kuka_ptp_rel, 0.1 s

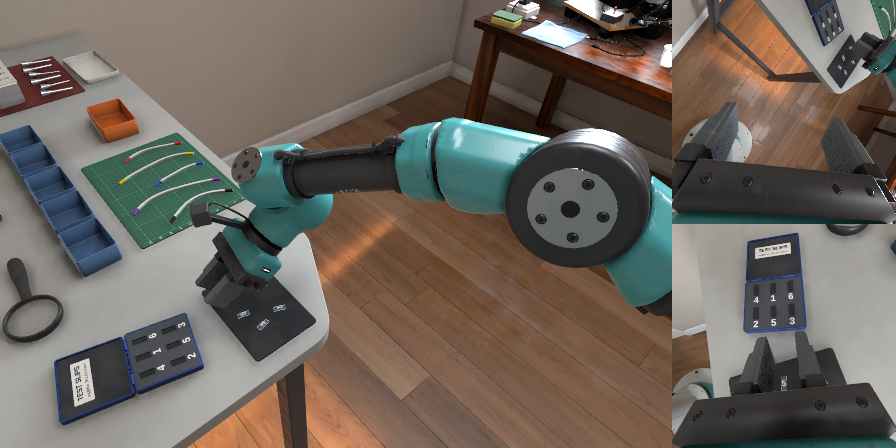R joints -8 67 52 36 50 89, 830 -13 74, 21 74 -64, 97 -26 1, 27. L joints 2 8 128 146 -13 52, 488 203 251, 54 -15 -83, 36 -85 39, 94. Camera 397 194 643, 49 -53 -69, -72 -69 2

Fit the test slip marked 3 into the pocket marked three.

R: PTP_REL {A1 0.61, A2 -0.23, A3 0.73, A4 -0.16, A5 2.67, A6 -2.86}
